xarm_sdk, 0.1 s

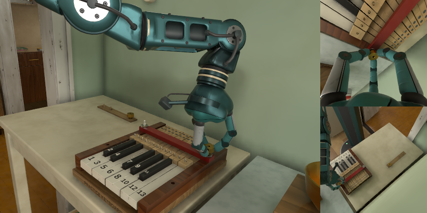R 599 211 91, 14 22 -97, 50 83 26, 21, tips 0 -19 152, 15 9 152, -16 10 152. Base. Camera 513 -301 358, -6 94 -33, 99 8 6
arm.set_servo_cartesian([599.4, 211.1, 91.3, 165.0, 0.6, 148.6])
arm.set_gripper_position(120)
arm.move_thumb(0.0, -19.4, 151.6)
arm.move_index(15.3, 8.8, 151.9)
arm.move_middle(-16.5, 9.5, 151.7)
base.move(0.0, 0.0, 0.0)

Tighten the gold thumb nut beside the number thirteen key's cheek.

arm.set_servo_cartesian([598.3, 209.9, 92.1, 164.9, 0.1, 121.1])
arm.set_gripper_position(34)
arm.move_thumb(0.0, -8.4, 146.5)
arm.move_index(0.1, 0.3, 143.5)
arm.move_middle(-2.3, 1.0, 143.4)
